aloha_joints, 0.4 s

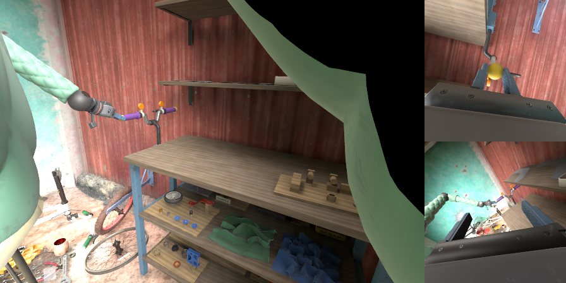R joints 37 20 -13 110 -79 73 -18, 740 -53 1305, 3 100 -7, 94 -5 -33, 110. L joints 25 100 -67 112 -29 -26 -51, 609 752 982, 86 17 -48, -20 98 -1, 32. Torso joints 810. Base. Camera 153 -271 1183, 72 63 -29, 66 -75 3
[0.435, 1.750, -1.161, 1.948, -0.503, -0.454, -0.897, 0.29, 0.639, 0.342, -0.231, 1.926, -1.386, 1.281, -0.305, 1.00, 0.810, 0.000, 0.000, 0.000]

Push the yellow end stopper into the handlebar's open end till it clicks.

[0.441, 1.752, -1.171, 1.952, -0.523, -0.459, -0.876, 0.54, 0.639, 0.342, -0.231, 1.925, -1.386, 1.281, -0.306, 1.00, 0.810, 0.000, 0.000, 0.001]
